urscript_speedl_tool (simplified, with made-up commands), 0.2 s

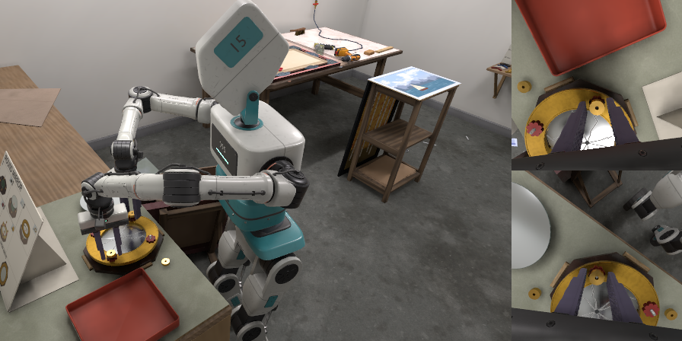R -373 887 984, -1 100 -1, 92 1 -39, 37. L -386 887 796, 0 100 0, -89 0 -45, 37. Base. Camera 969, 4 56 82, 100 -7 0

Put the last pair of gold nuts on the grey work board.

right: speedl(in_tool([-0.001, -0.001, -0.001, -0.01, 0.03, 2.13]), a=5)
right: rq_move(181)
left: speedl(in_tool([0.001, -0.002, 0.001, 0.00, 0.00, 2.13]), a=5)
left: rq_move(182)
set_base([0.000, 0.000, 0.00])
